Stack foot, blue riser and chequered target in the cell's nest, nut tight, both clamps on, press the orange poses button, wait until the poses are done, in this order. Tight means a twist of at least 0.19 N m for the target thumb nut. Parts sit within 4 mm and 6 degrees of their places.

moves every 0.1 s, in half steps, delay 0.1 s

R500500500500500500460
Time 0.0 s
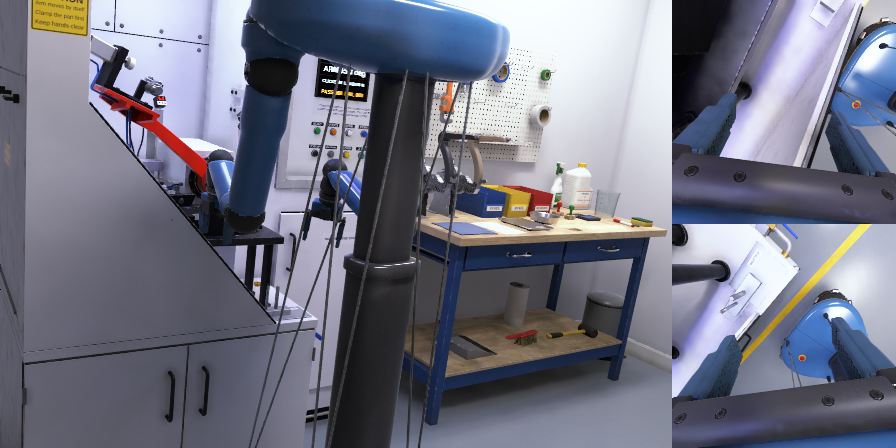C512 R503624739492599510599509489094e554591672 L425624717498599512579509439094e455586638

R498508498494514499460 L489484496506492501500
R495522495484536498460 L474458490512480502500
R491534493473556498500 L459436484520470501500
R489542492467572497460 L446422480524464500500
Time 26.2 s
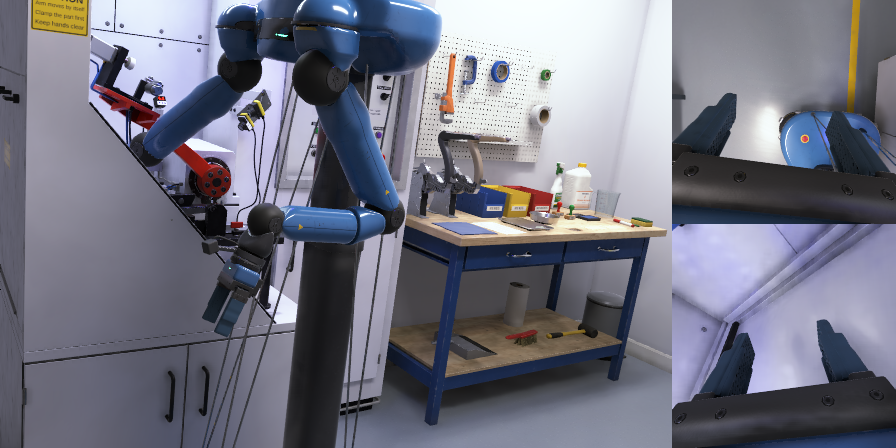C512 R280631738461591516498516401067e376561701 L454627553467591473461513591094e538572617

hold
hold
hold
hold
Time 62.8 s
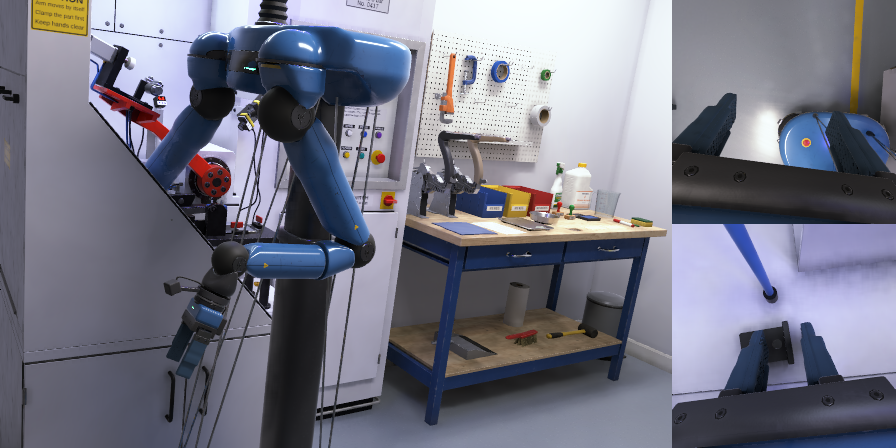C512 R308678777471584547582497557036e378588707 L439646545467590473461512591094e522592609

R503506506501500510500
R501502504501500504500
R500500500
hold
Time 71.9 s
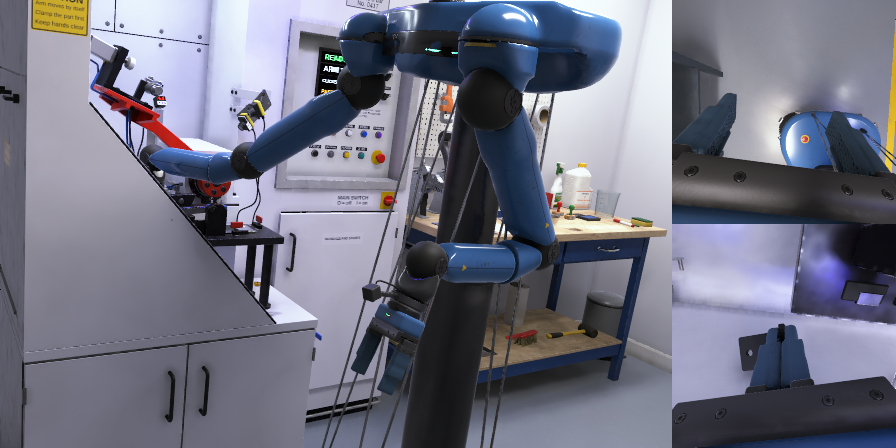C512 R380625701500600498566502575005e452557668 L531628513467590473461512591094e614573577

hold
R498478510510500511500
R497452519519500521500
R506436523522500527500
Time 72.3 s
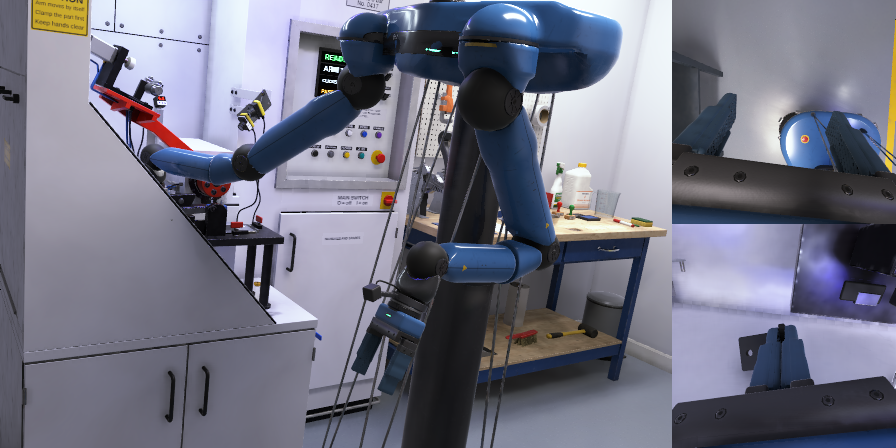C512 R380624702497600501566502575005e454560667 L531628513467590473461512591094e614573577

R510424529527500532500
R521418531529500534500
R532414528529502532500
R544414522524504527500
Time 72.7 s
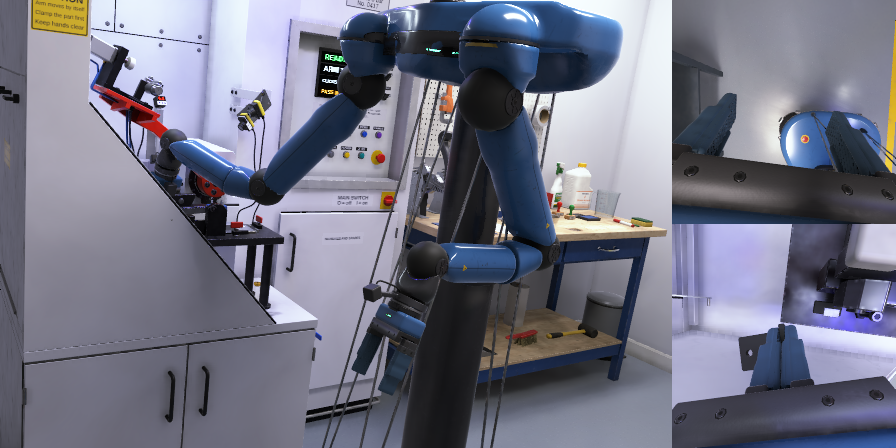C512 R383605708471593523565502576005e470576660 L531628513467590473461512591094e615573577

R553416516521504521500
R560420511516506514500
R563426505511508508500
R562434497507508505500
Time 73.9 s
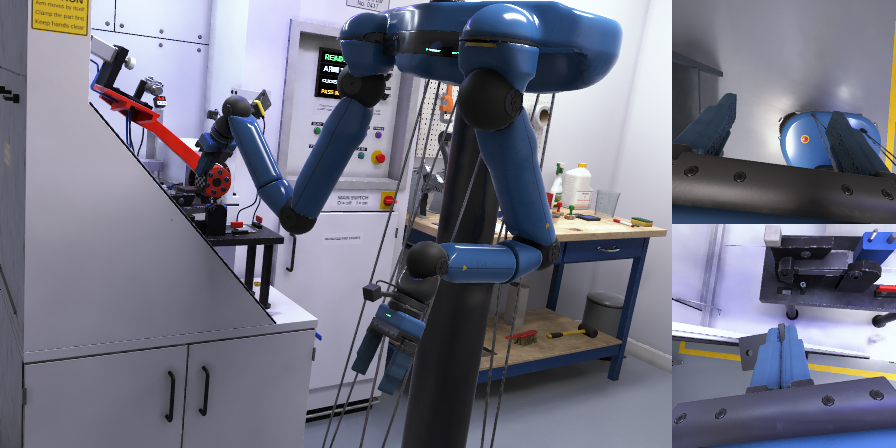C512 R415574693457582539567500574005e489587648 L531628513467590473461512591094e615573577

R494526408500486498500
R488532405498486498500
R484532409498488498500
R486528419498488498500
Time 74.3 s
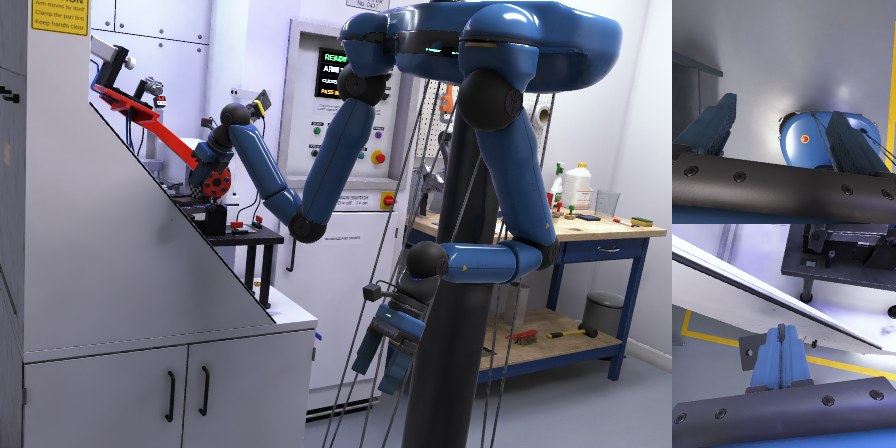C512 R414580673455582534560500580005e495589641 L531628513467590473461512591094e615573577

R488524431496488499500
R493518451496492499500
R497508478
R499500496
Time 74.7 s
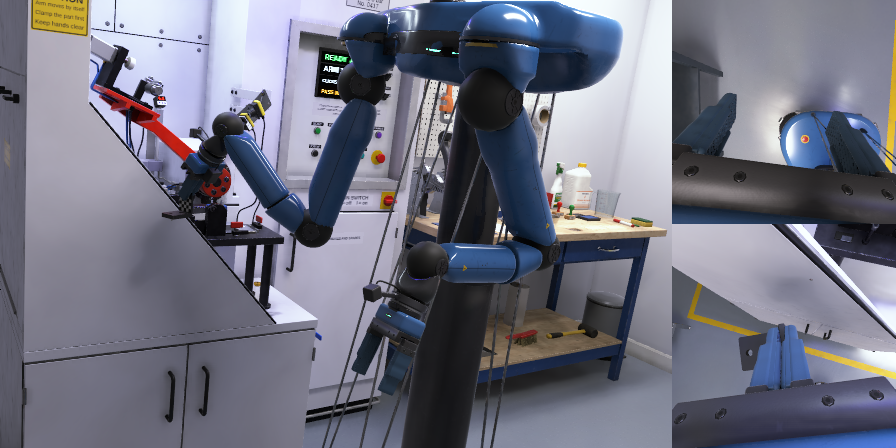C512 R412584660453583529554500584005e498590638 L531628513467590473461512591094e614573577

hold
hold
hold
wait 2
R500498500
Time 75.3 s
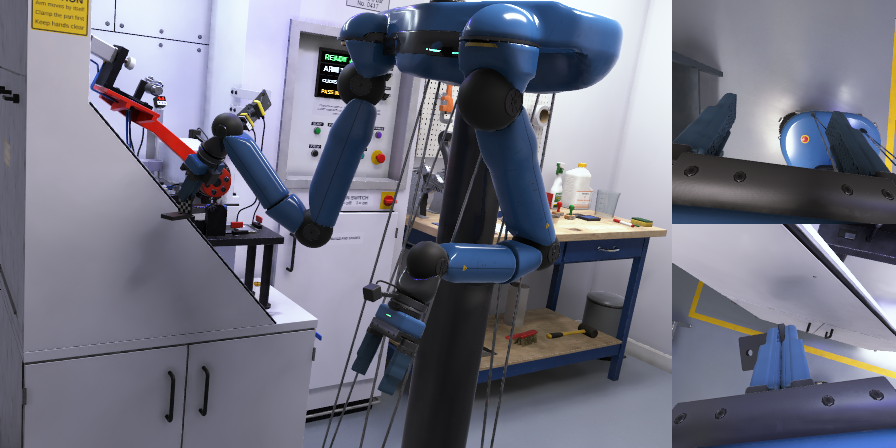C512 R412584660453583529554501584005e498590638 L531628513467590473461512591094e614573577

hold
R500498500
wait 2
B497498498
B493493495
B487488492
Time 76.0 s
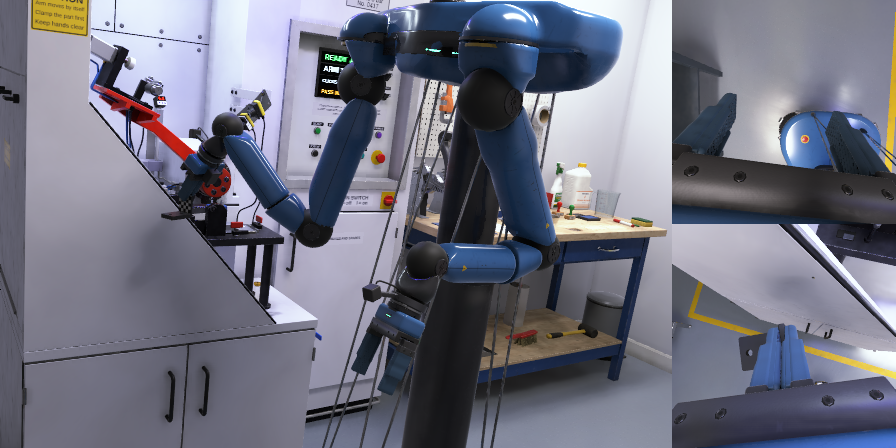C512 R413584662454583530555500584005e498590640 L531628514467591474461512592094e615573578

B482484489
B478480487
B474476484
B471474482
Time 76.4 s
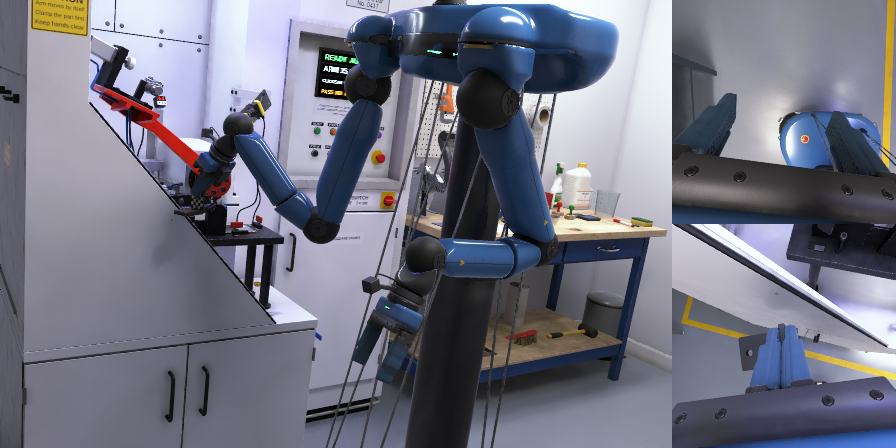C512 R419584680455583531558501582005e504590655 L532628528465591475465512593094e618573588

B468472480
B466470479
B466469478
B466469478
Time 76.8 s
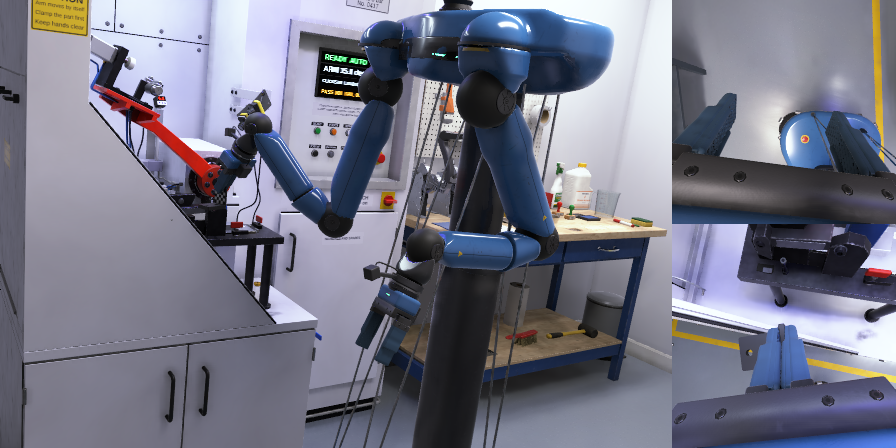C512 R429584704457583534562501578005e511590671 L533628546464591477470512595094e622573599

B466469478
B467470479
B469472481
B472476483
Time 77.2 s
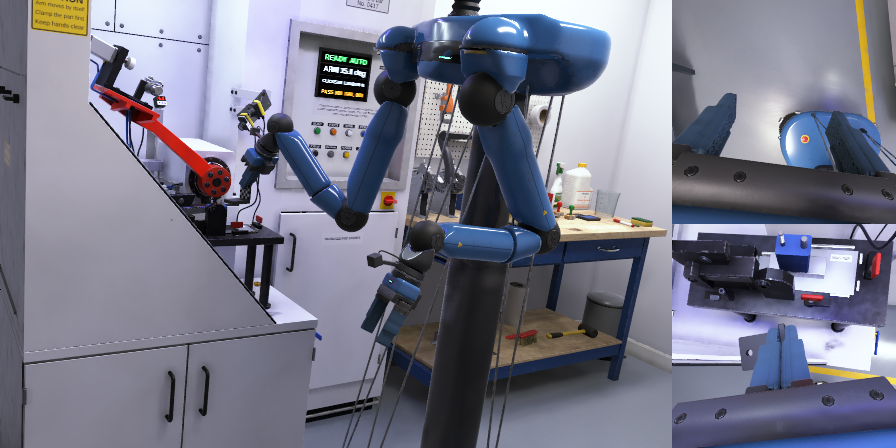C512 R445584735459584537568501574005e525590699 L537628570463590480477512597094e630573618

B476479485
B481482488
B485486490
B490491493
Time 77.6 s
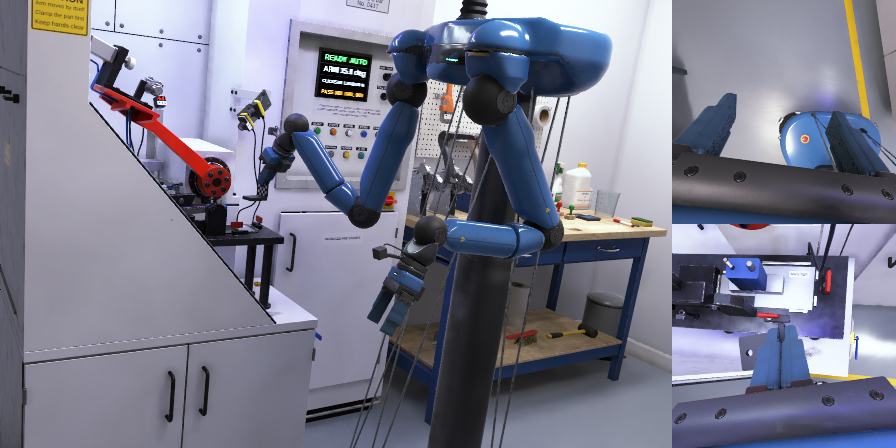C512 R453584750460583538570501571005e532590709 L539628581462590481481512597094e633573625

hold
hold
hold
hold
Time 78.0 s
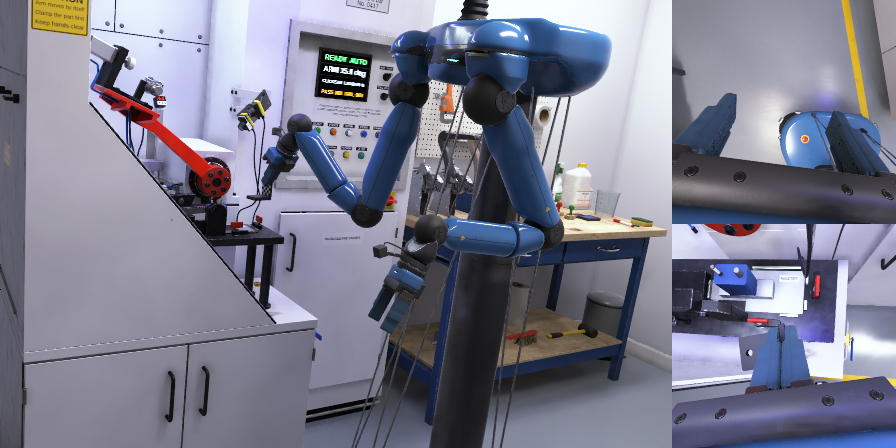C512 R455584753461583539571501570005e534590713 L539628583462590481482512598094e635573628

hold
R503498504500500500500
hold
hold
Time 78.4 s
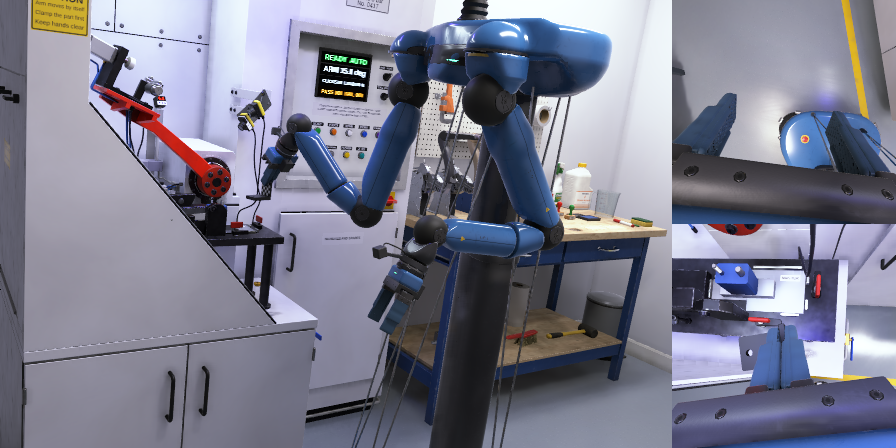C512 R455584753461583539571501570005e534590713 L540628584462590481482512598094e635573628

hold
R475498494502510500500
R450498489502522502500
R438500489502526502500
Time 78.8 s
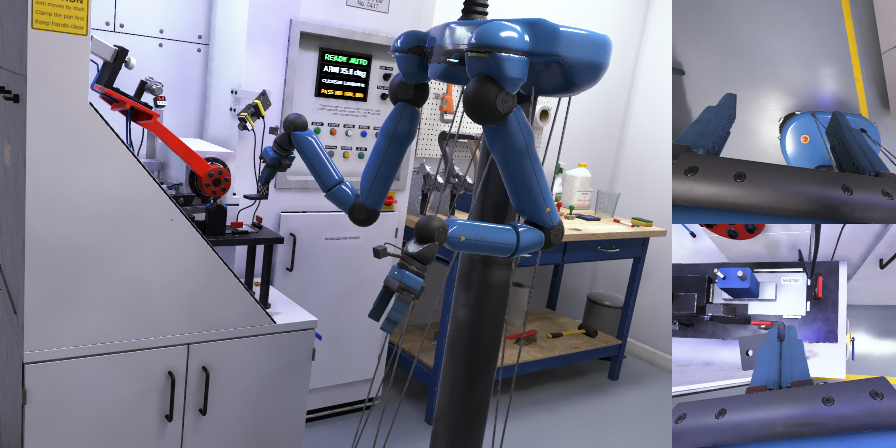C512 R450584752464583543577500564005e529589713 L540628583462590481482512598094e635573628

R436500493501524504500
R440500503503520508500
R447502514506514511500
R455508525503506510500
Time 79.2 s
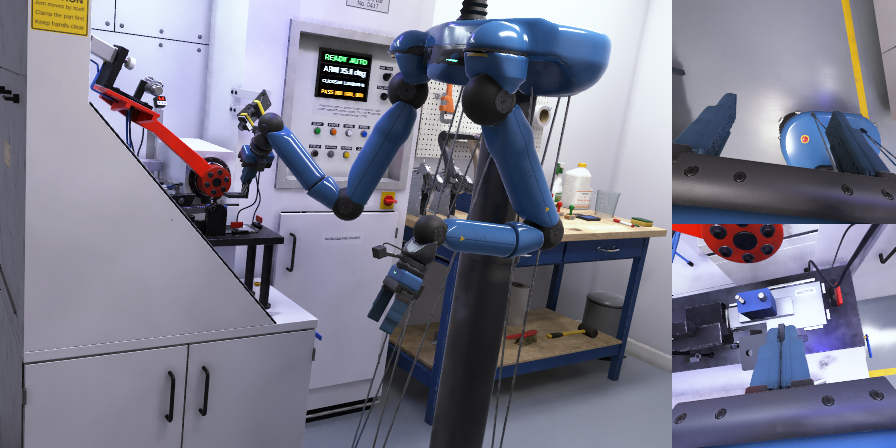C512 R436585752467580550586503552005e519585713 L539628583462590481482512598094e635573628

R461512534501502504500
R468510531495498495500
R475506522494494489500
R485504510497496492500
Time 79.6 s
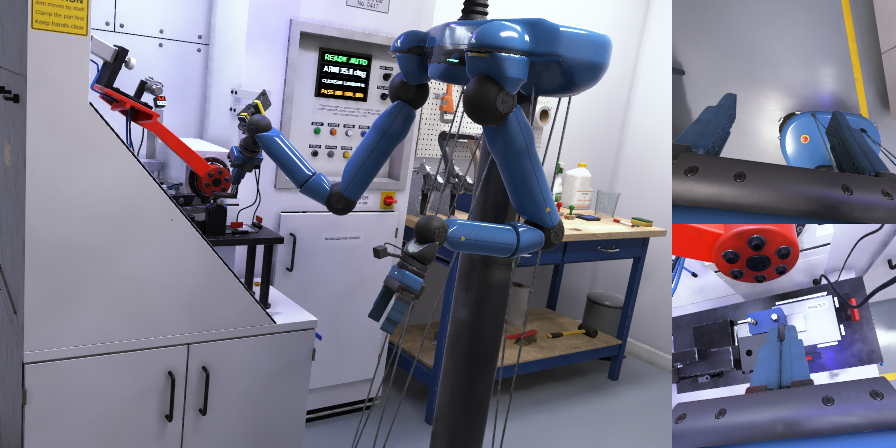C512 R429587758469582548585501552005e512582716 L540628583462590481482512598094e635573628

hold
R502498500500500500500
hold
R500496502
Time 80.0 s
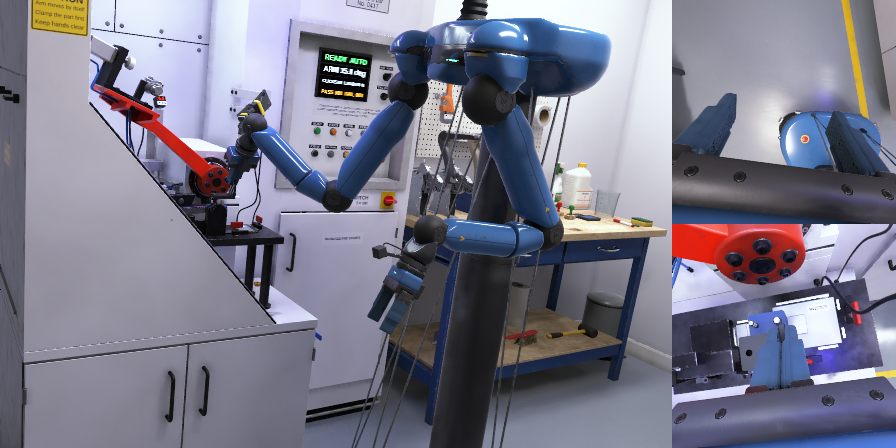C512 R428587759470583548585500553005e511582716 L539628583462590481482512598094e635573628

R490498518
R483500533
R481502535
R482502531498500500500
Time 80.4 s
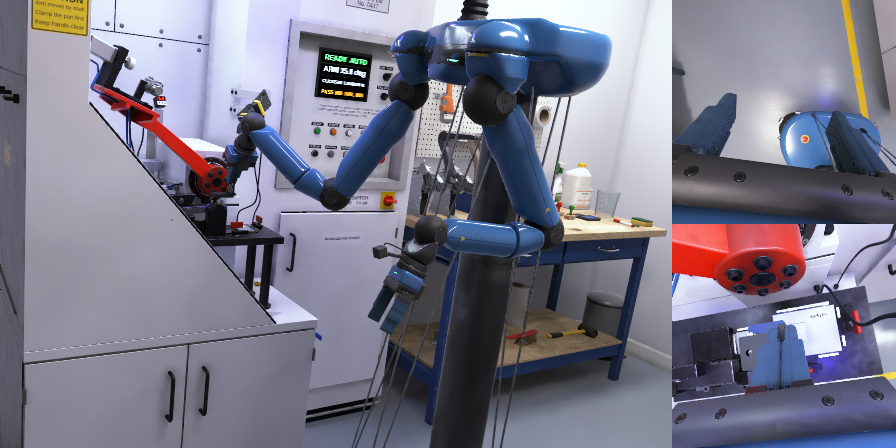C512 R425587764470583548585500553005e509580719 L539628583462590481482512598094e635573628

R489504522
R494504513500500500500
R497504507
hold
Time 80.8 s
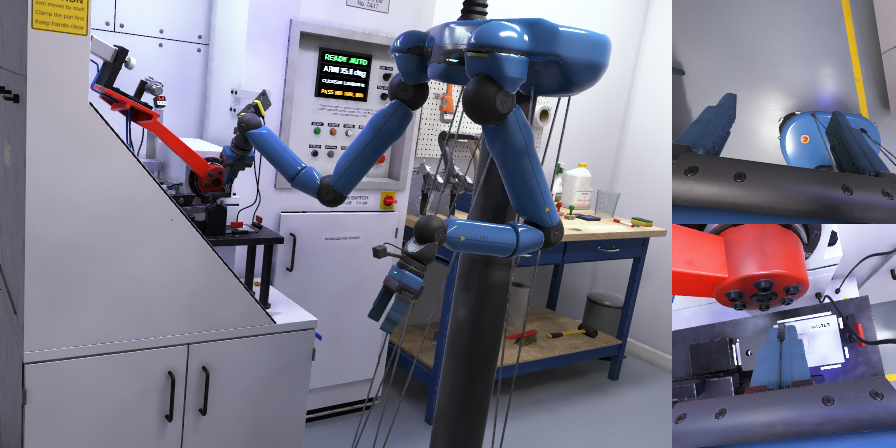C512 R423589768471583547585500553005e507579721 L540628583462590481482512598094e635573628

hold
hold
R502504500
R502508500
R500508500
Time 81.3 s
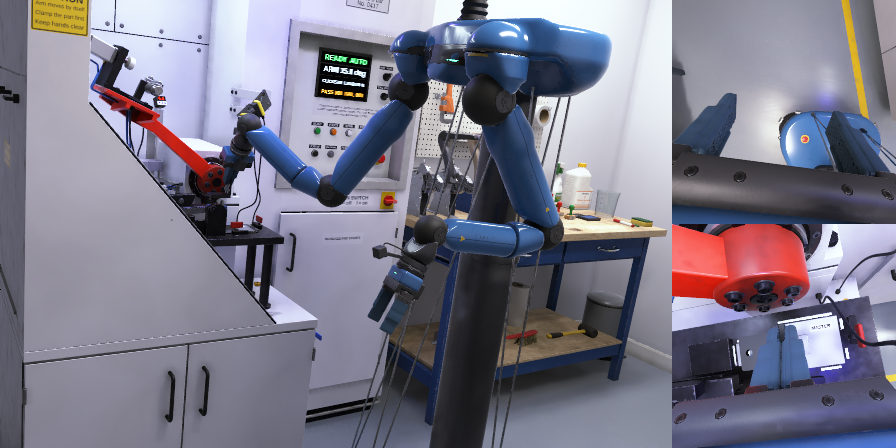C512 R423589768471583547585500553005e508579720 L539628583462590481482512598094e635573628

R500508500
R500508500
R500510500
R502508500
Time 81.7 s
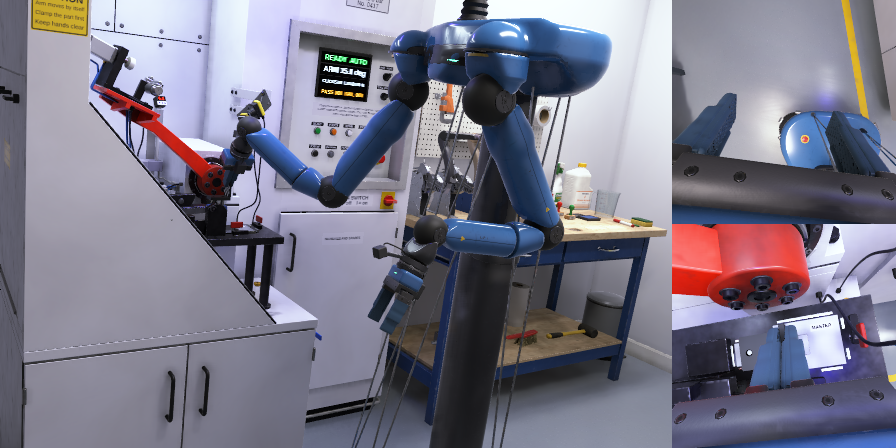C512 R423592768471583547585500553005e508580720 L540628583462590481482512598094e635573628

R502506498
hold
R502502500
hold
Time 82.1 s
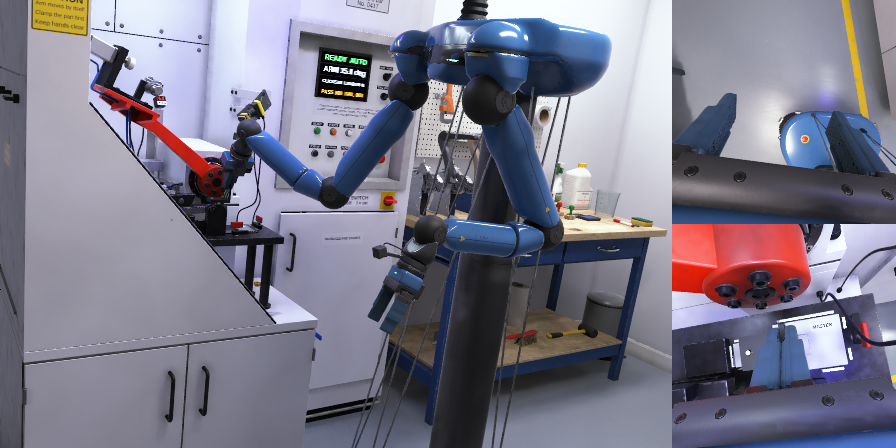C512 R423593768470583547585501553005e509580720 L539628583462590481482512598094e635573628

hold
R502506500
R502514500
R502514500
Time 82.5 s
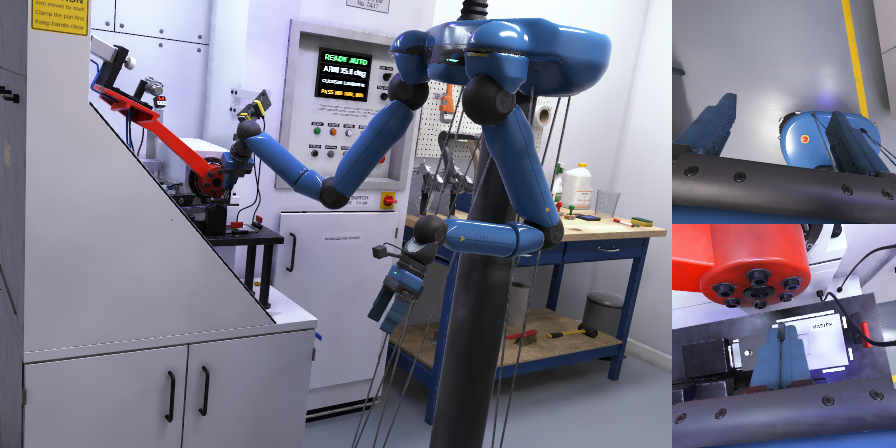C512 R423595768470583547585501553005e510580720 L539628583462590481482512598094e635573628

R502510500500500498520
hold
hold
hold
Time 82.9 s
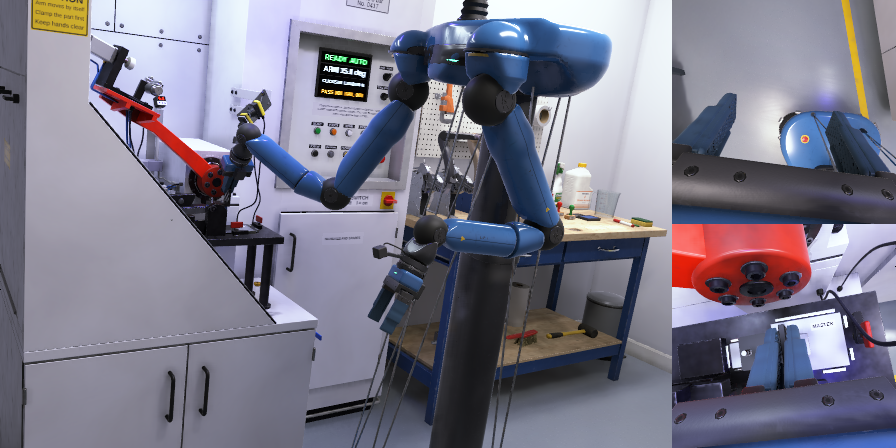C512 R423596768471583547585500553024e510581720 L540628583462590481482512598094e635573628

R500500500
hold
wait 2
R508478487500500500527
R516458473500502502500
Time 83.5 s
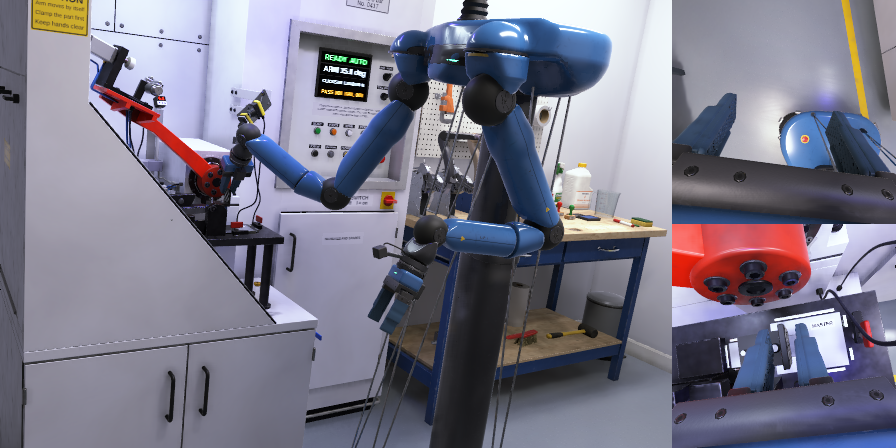C512 R423596768471583547585500553025e510581720 L540628583462590481482512598094e635573628

R525466466495512505500
R535486462487526510500
R545504461480540515500
R551516462472548518500
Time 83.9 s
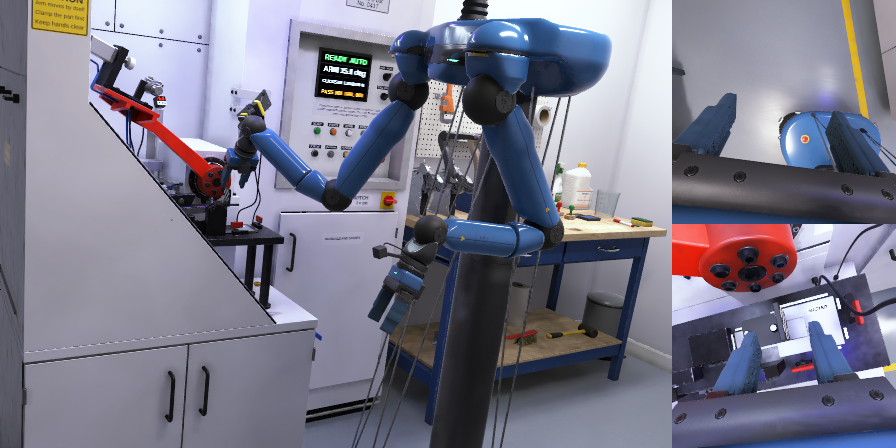C512 R430590760472585546591508540052e513583717 L540628583462590481482512598094e635573628

R550520472470554519500
R547522487468558519500
R543526502462564520500
R540528512457572521500
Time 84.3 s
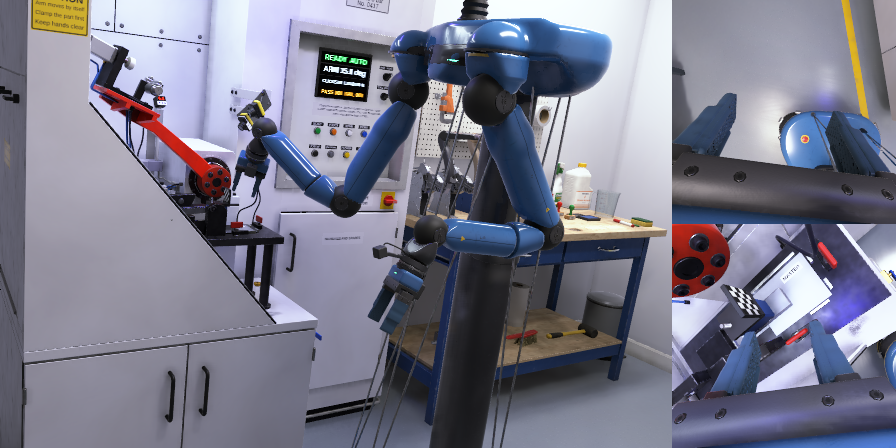C512 R441595755476590536596527495052e520585717 L540628583462590481482512598094e635573628

R536528523453576521500
R533528531450578520500
R530526538452578519500
R526524541454578517500
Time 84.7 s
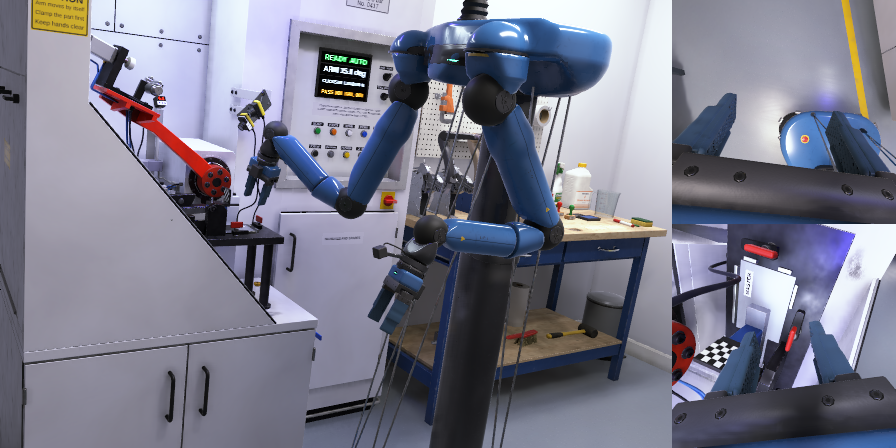C512 R448601761477596515570527434052e524586722 L540628583462590481482512598094e635573628

R523526545452578517500
R521524547452578517500
R523524549451578513500
R522524551453578511500
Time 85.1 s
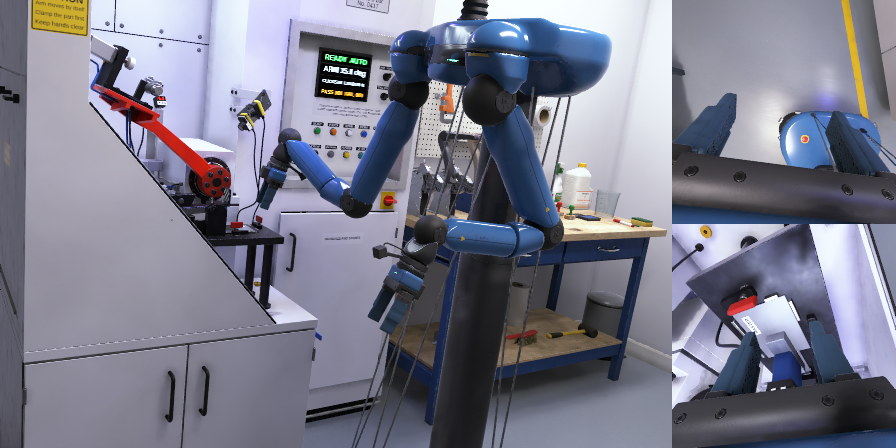C512 R453607771467594496516501401052e528586728 L540628583462590481482512598094e635573628

R518524552453580511500
R518526552453580511500
R516526552451580511500
R512526551451578509500
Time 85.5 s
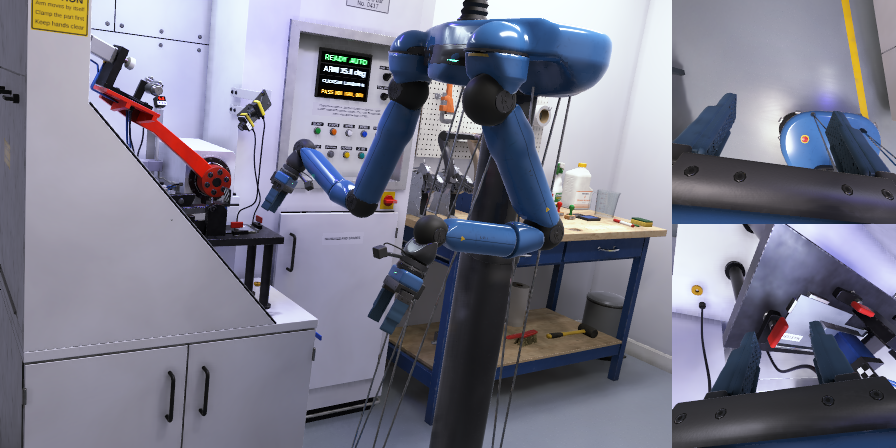C512 R457612781455589486465469411052e532586731 L540628583462590481482512598094e635573628

R506528552453578507500
R501530550453580507500
R497534549453580507500
R495536547452580505500
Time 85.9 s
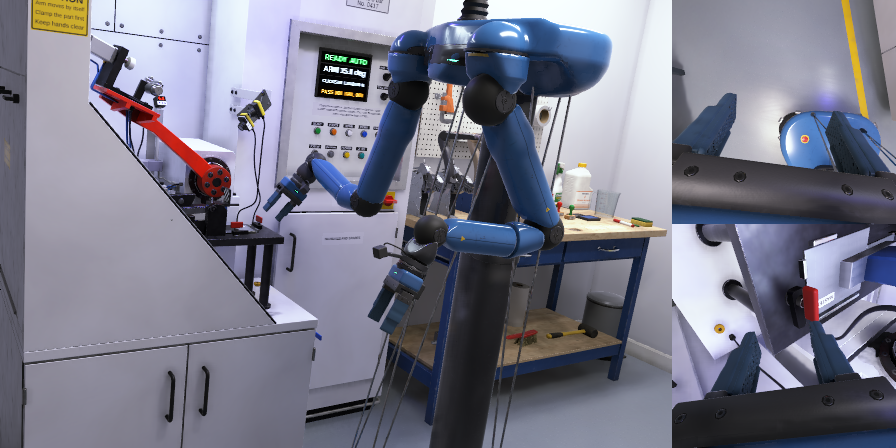C512 R458619794440579487426439472052e536586735 L540628583462590481482512598094e635573628

R493536548450578505500
R491538548450578505500
R488540544450578503500
R488542542450578503500
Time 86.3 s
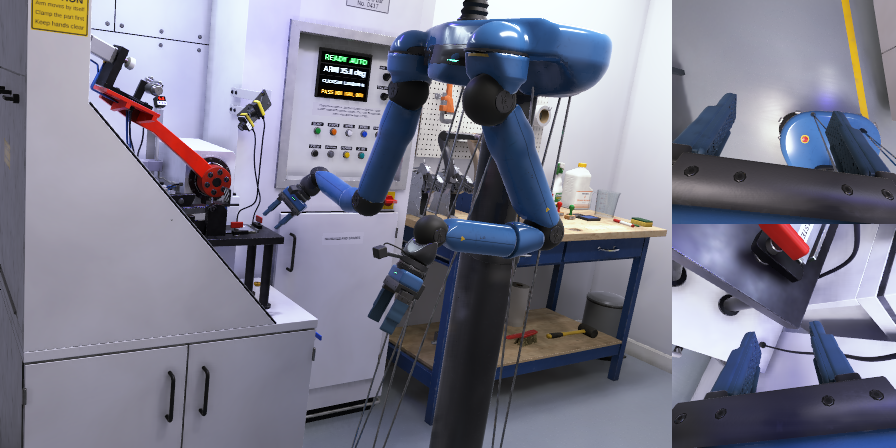C512 R457628804432573496433439541052e536585737 L540628583462590481482512598094e635573628

R488542542448576504500
R488540540448574506500
R489534536450570505500
R491530532454562505500
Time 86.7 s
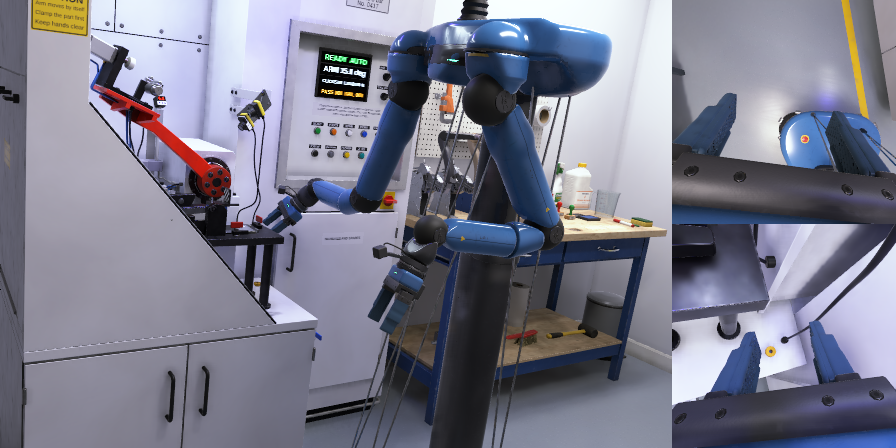C512 R454637813430571507474465590052e533584741 L540628583462590481482512598094e635573628

R492524527460552506500
R495520519469542507500
R498510510482524503500
R500502502494508501500
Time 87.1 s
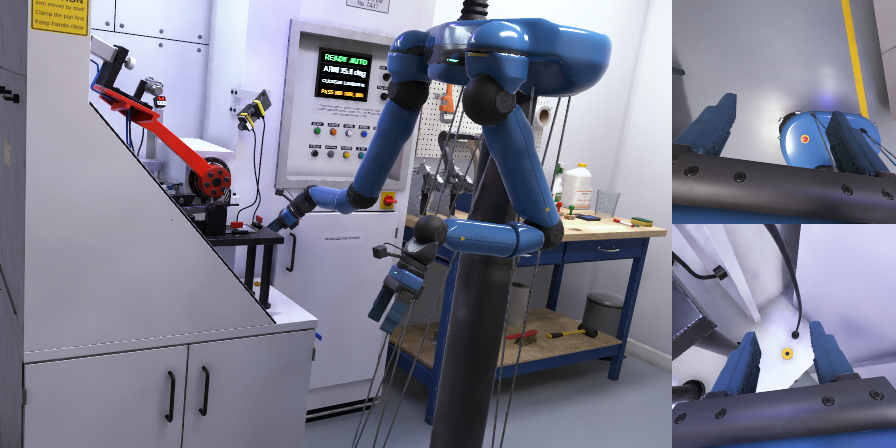C512 R453642819431571512508490599052e532582744 L540628583462590481482512598094e635573628

R500498500
hold
R500500500
R500506500e500508500 L500506500e500506500
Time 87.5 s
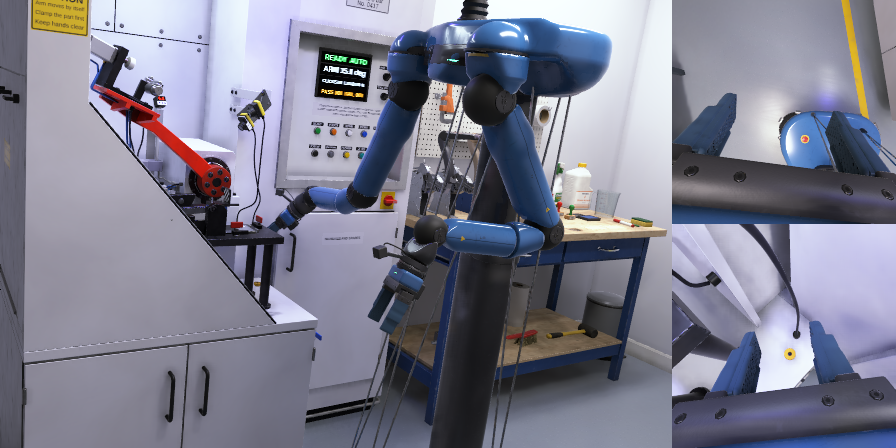C512 R452642819431571513511493599052e532582744 L540628583462590481482512598094e635573628

R500518500e500520500 L500518500e500518500
R500530500e500532500 L500530500e500532500
R500542500e500538500 L500542500e500540500
R500550500e498540502 L500552500e500542500
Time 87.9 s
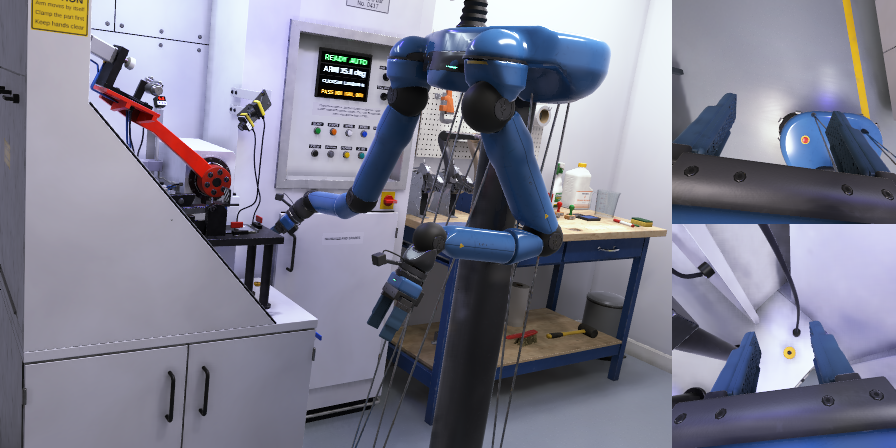C512 R452649819431571513511493599052e531588744 L540635583462590481482512598094e635579628

R500548500e498540502 L500550500e500542500
R500542500e500540500 L500542500e500540500
R500538500e500540500 L500538500e500540500
R500538500e500540500 L500538500e500540500
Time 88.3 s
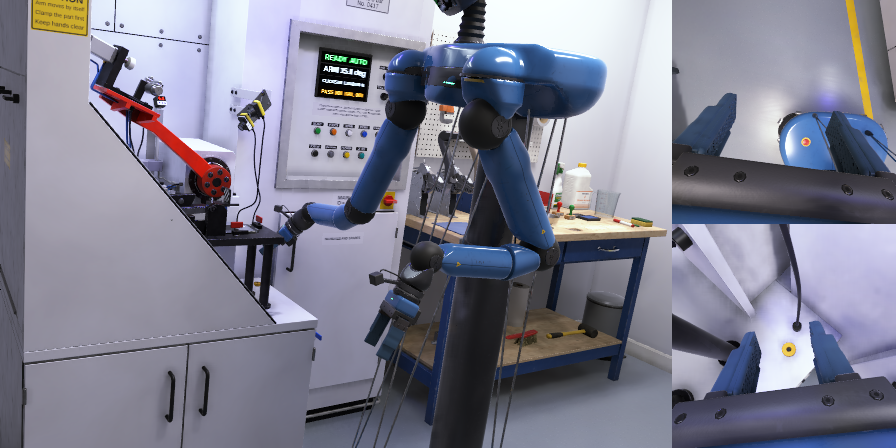C512 R452659819431571513511493599052e531597744 L539645583462590481482512598094e635589628

R500540500e500540500 L500538500e500540500
R500540500e500540500 L500538500e500540500
R500538500e500542498 L500538500e500540500
R500538500e500542498 L500540500e500540500
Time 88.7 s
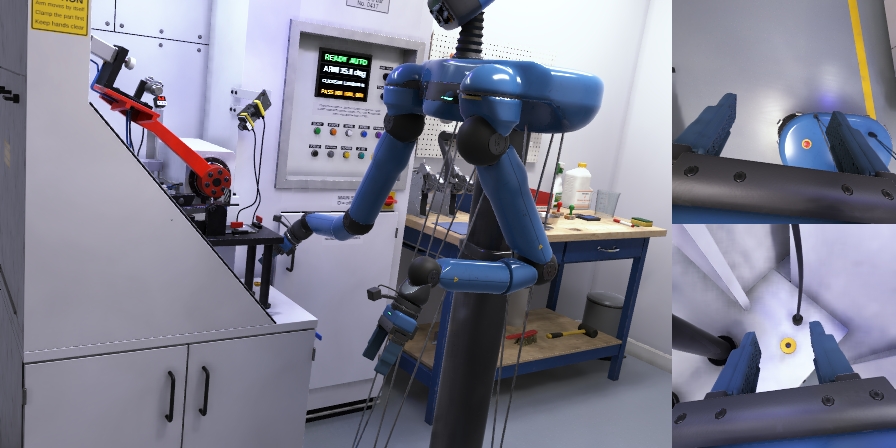C512 R452668819431571513511493599052e531606744 L539654583462590481482512598094e635598627

R500542498e500540500 L502542500e500540500
R500540498e500540500 L502540500e500540502
R500538500e500540500 L500538500e500540500
R500532500e502542498 L500530500e500540500
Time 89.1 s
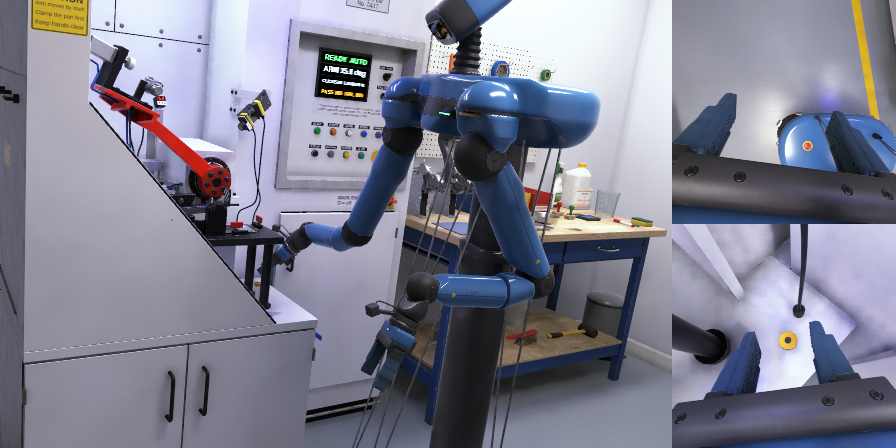C512 R452677819431571513511493599052e531615744 L540663583462590481482512598094e635606628

R500520500e501536496 L500520500e500534500
hold
hold
hold
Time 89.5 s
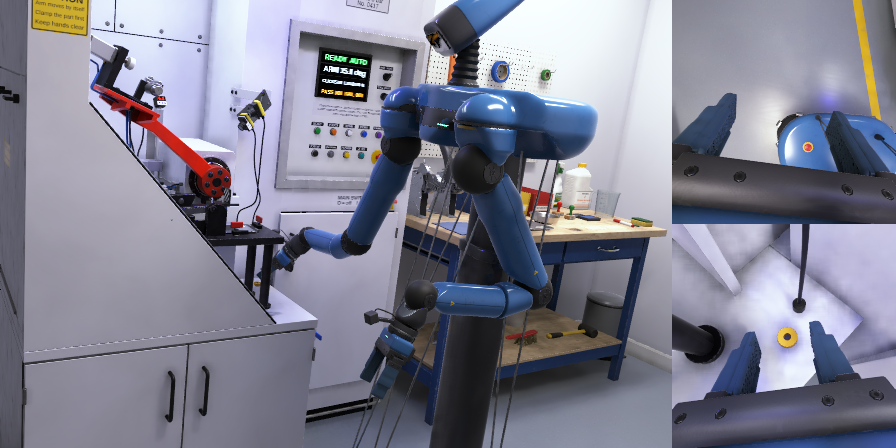C512 R452679819431571513511493599052e531619744 L540665583462590481482512598094e635611628

hold
hold
R518492499492510501500
R530484500486516504500
R512500502490512503500
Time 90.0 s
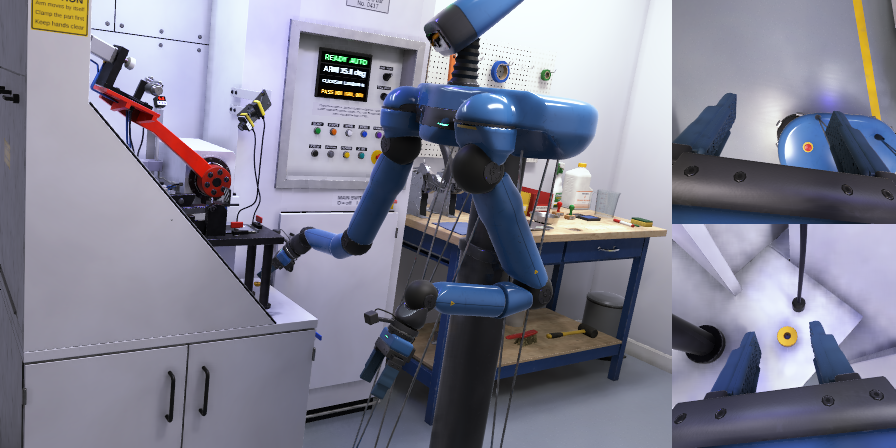C512 R455678819431571513516497599052e534621742 L539665584462590481482512598094e635611628

R487518506
R484516504
R494506503
hold
